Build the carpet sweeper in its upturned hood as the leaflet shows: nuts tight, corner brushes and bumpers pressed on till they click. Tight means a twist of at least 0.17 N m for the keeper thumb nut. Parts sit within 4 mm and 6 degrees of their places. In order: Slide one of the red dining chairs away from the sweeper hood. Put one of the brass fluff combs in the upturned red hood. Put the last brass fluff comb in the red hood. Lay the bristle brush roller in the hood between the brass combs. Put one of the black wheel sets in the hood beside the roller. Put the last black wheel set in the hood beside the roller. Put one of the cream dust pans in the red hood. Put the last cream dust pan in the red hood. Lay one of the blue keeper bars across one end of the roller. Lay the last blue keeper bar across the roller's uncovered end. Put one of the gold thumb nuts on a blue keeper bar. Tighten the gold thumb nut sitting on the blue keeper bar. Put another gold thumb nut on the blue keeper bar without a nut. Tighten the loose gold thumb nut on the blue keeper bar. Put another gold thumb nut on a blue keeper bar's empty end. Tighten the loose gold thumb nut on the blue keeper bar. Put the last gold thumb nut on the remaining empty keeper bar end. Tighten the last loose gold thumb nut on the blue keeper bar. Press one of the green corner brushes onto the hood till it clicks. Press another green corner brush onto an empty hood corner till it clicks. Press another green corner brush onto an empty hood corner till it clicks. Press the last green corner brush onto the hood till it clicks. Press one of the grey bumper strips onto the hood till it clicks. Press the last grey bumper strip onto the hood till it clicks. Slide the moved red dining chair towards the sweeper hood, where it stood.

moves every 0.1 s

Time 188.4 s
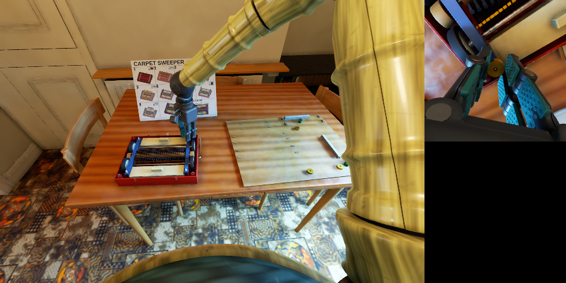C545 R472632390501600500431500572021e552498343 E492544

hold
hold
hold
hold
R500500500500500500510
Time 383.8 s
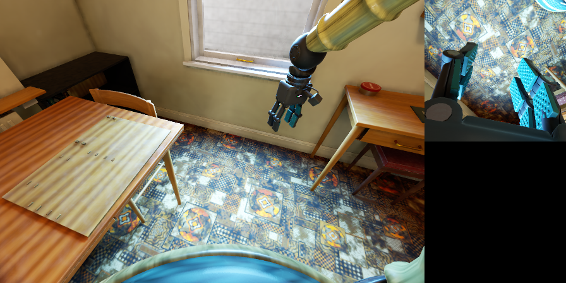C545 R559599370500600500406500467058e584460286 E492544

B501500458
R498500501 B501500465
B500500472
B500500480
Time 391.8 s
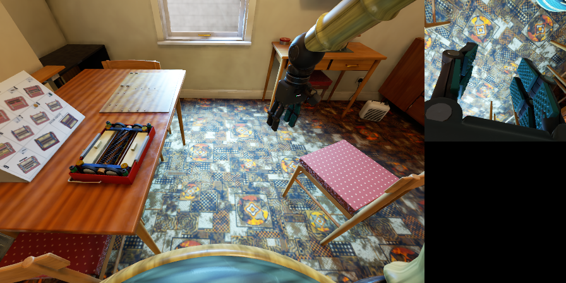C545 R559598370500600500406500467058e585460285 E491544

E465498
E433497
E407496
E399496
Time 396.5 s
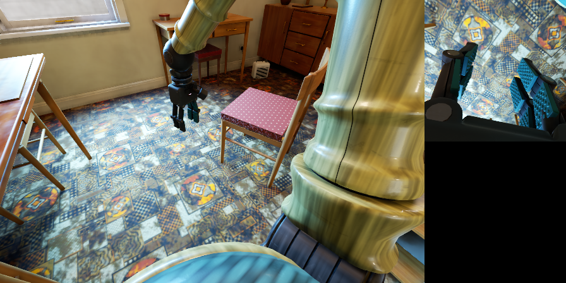C544 R475600380500600500437500423058e541460322 E460543

R500509500e502513497
R500505500e501507499
hold
hold
hold
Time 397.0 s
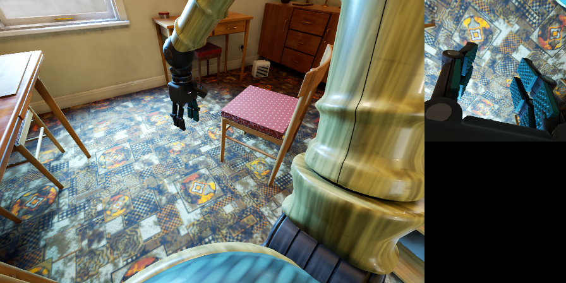C544 R475599380500600501437500423058e542461321 E460543

hold
R506506503500500499500
R513513506501499498500
R523523510502498497500
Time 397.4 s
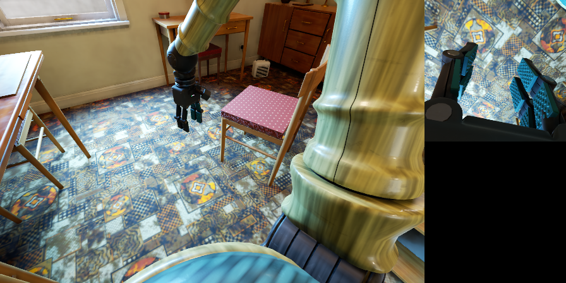C544 R479603382502600501438502422058e541462322 E460543

R532531514502497496500
R537535516503497495500
R538537517503497495500
R537535517503497495500
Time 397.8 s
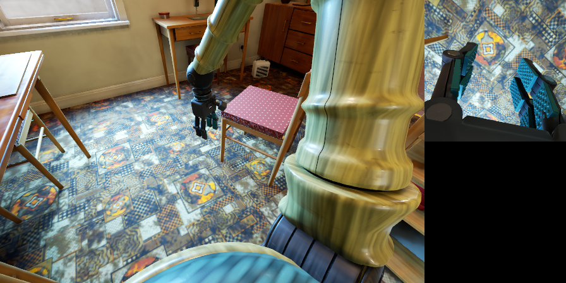C544 R495618389508600505442509419058e538465329 E460543

R538536519503497495500
R538536520504498495500e482514522
R538535520504498494500e479516523
R538534521504499494500e475518524
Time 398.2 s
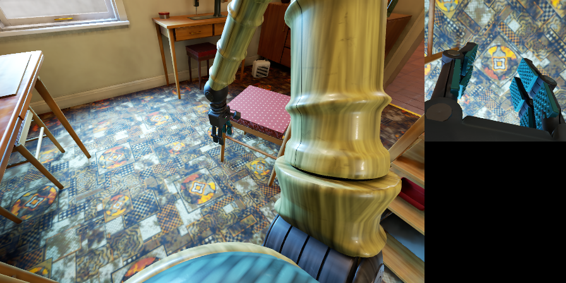C544 R512634398516598510445517418058e531472340 E460543

R537534522504500495500e472520524
R537534523504501495500e471523525
R537534524505501495500e471526526
R537533525505500495500e470529527
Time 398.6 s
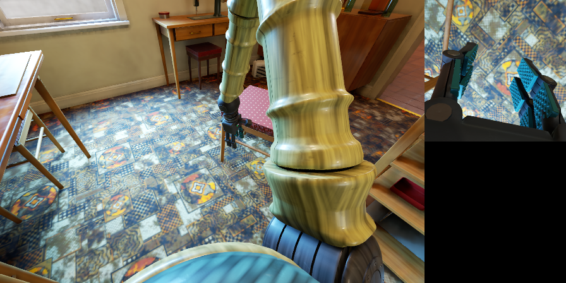C544 R528649409522596515446525420058e521482351 E460543

R537532524504500495500
R537533525505501495500
R536533524505501495500
R532529522504500496500
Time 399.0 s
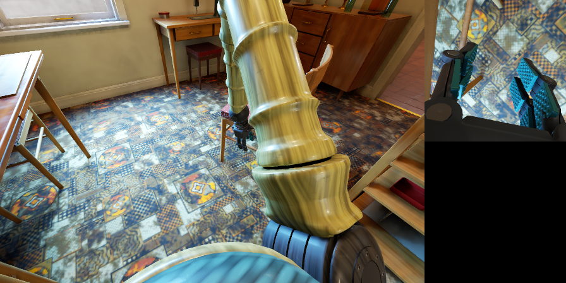C544 R544664420529594520448533422058e510498364 E460543

R528524519504500497500
R520516513503500497500
R511509508
R505503503
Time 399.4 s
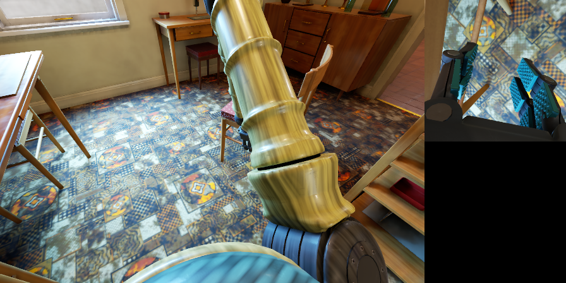C544 R551670425532592522449537422058e506508370 E460543

R501501501
hold
hold
R502506504501501499500
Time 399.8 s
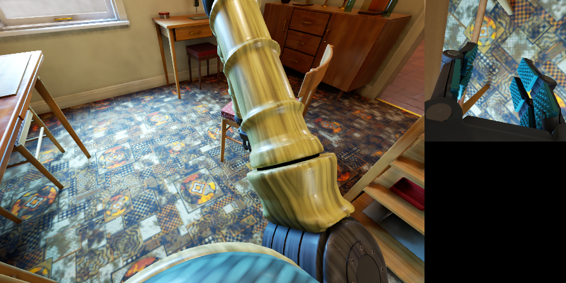C544 R551671425532592523449537423058e505509371 E460543

R504514509502501498497
R508527516503501496500
R511536522504501495495
R512541524505501494500
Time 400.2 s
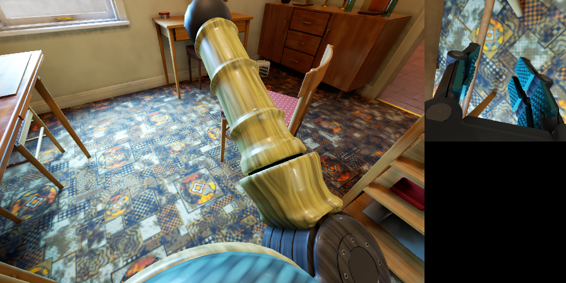C544 R555684433538589526450544425051e495524376 E460543

R513541524505501494500
R512535521504500495500
R512529518504500496500
R512522514504500497500
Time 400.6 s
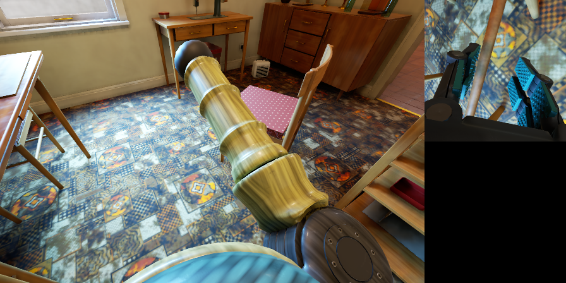C544 R560699442544584531452551428051e485549381 E460543

R511519512503500498500
R511517510503500498500
R512516509503500498500
R513516510503500499500
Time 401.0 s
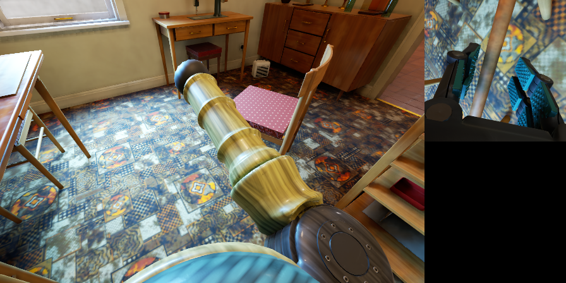C544 R565706447546582534454555430051e482562382 E460543

R513515510502500499500
R510512508502500499500
R507509505502500499500
R504504502
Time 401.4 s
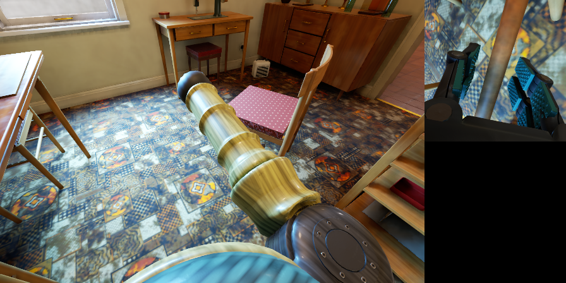C544 R569712450547581536454557432051e483571384 E460543

hold
hold
R499499500500500500460
R500500500500500500460
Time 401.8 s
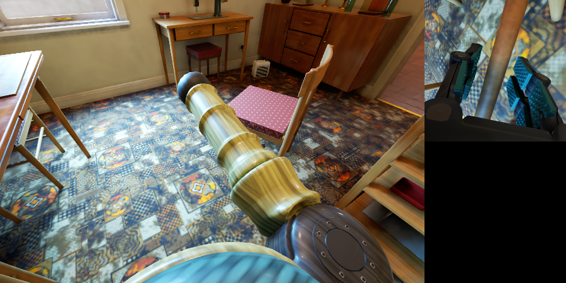C544 R569712450547581536454557432037e483572384 E460543

R500499500500500500460
R500499500500500500474
hold
hold
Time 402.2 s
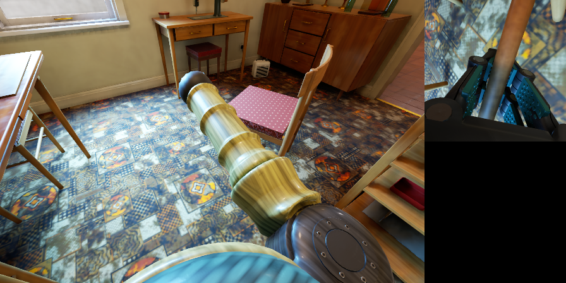C544 R570712451547581536454557431014e484572384 E460543

hold
hold
R497495497
R495491495
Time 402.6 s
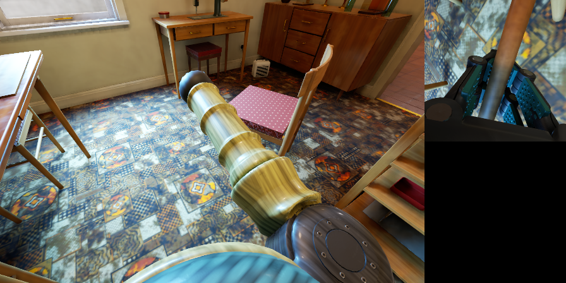C544 R569712450547581536454557431013e484571384 E460543

R490488491
R484486486501501499500
R478486480500501499500
R472486476500502500500
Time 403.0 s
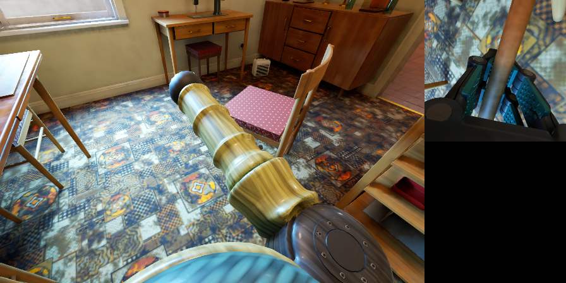C544 R562711443547581534452557433014e475570379 E460543

R471487476
R472488475500501499500
R472488476
R472490476500500500500
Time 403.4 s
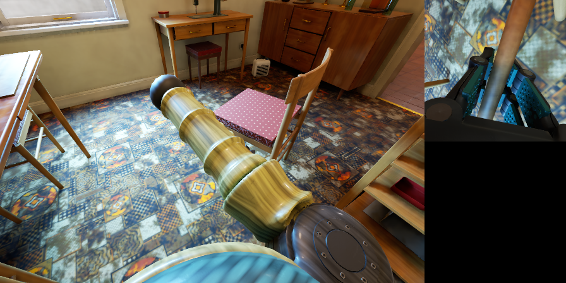C544 R551710434549580534450558436016e464570372 E460543

R473491476499500499500
R472486475498500499500
R472485475498500499500
R472486476498500498500
